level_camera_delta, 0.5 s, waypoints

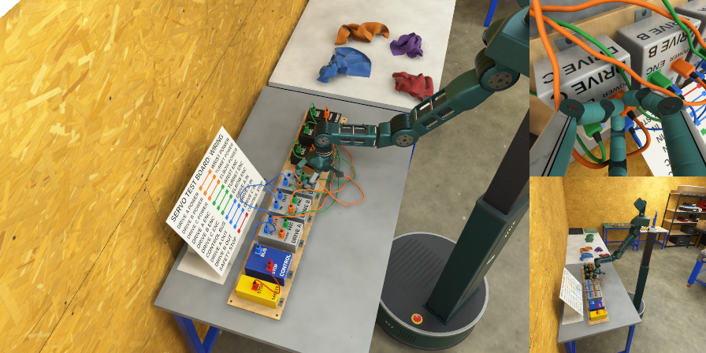R 71 1466 1128, -52 81 -27, -71 -59 -38, 5, tips 0 -1 145, 13 8 151, -14 8 151. Base. Camera 1556, -4 78 62, 100 5 0

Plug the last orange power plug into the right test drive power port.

R501500500500500499520t500477507i508504501m493504501 B500500500
